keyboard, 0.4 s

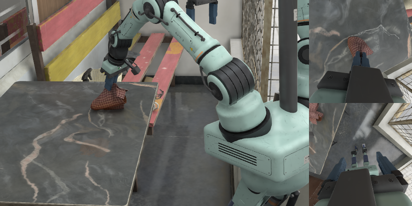R 155 463 1821, 0 100 0, 80 0 60, 94. L -195 697 1833, -27 91 32, 65 -7 76, 7. Camera 1565, -1 39 92, 100 3 0

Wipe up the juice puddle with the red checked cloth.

L> d2 f12 w92 i8 e10 j9 x2
